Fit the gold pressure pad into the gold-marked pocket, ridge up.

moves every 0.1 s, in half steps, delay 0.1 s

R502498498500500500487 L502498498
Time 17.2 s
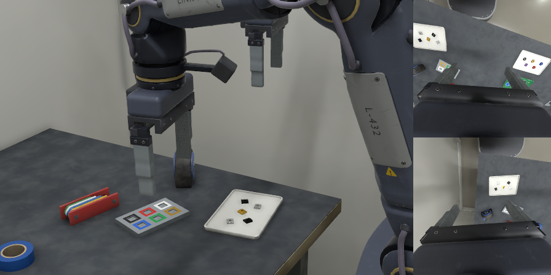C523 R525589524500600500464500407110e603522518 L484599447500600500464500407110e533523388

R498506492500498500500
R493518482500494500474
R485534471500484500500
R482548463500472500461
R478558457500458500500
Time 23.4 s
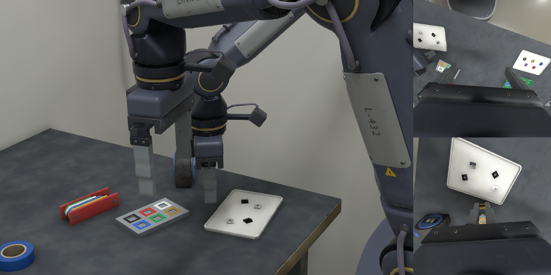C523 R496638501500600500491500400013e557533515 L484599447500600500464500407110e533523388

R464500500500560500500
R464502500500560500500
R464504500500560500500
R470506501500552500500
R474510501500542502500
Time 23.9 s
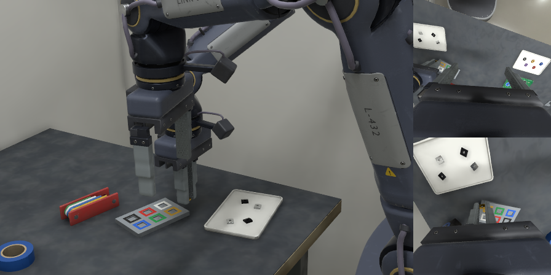C523 R485639501500600500439500421013e549536509 L484599447500600500464500407110e533523388

R480512501502528502500
R486512499500514500500
R492510500500506500500
hold
R502500500
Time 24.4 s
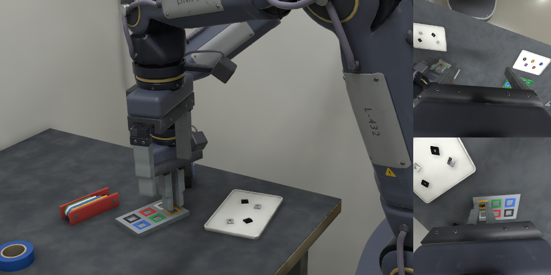C523 R481642501500600500425500434013e545539507 L484599447500600500464500407110e533523388

hold
hold
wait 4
R502504500500504500500
R500508498
R500508498500502500500
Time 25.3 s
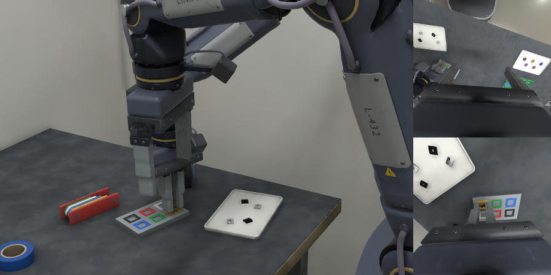C523 R481643501500600500424500435013e545539507 L484599447500600500464500407110e533523388

R502504498
hold
R502500500
hold
hold
hold
R502502500
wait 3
R502500500
R502500500500502500510
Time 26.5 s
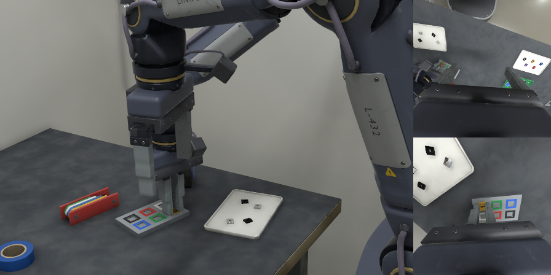C523 R481644501500600500424500435013e544539507 L484599447500600500464500407110e533523388

R502498500500502500506
R502498500500500500500
hold
hold
R502488500
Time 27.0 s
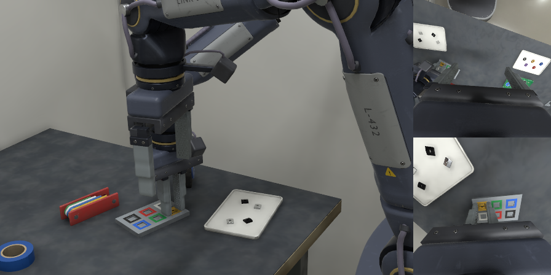C523 R481644501500600500423500436019e544539507 L484599447500600500464500407110e533523388

R502476500500500500521
R500456500
R500438500500500500540
R502426500500500500540
R502422498500500500540
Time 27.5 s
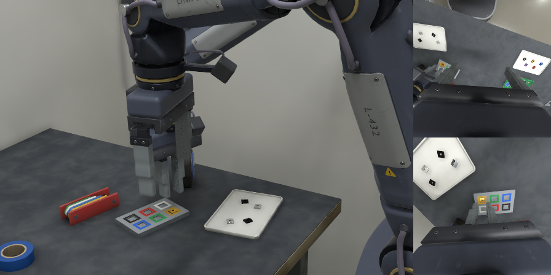C523 R481631501500600500423500436031e550535507 L484599447500600500464500407110e533523388

R502430498500500500540
R502446500500500500540
R502470500
hold
hold
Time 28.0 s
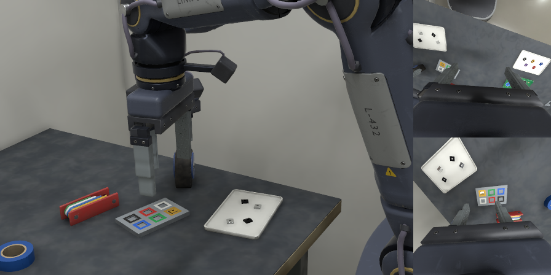C523 R481619501500600500423500436074e554532506 L484599447500600500464500407110e533523388

hold
hold
hold
hold
hold
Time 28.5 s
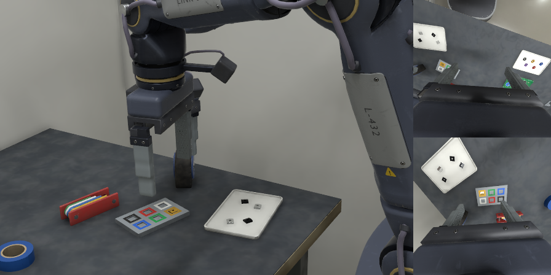C523 R481619501500600500423500436085e554532506 L484599447500600500464500407110e533523388

hold
hold
hold
hold
hold
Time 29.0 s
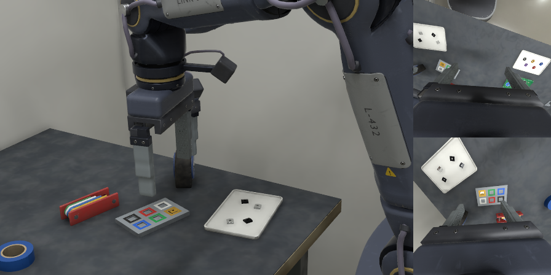C523 R481619501500600500423500436085e554532506 L484599447500600500464500407110e533523388

done
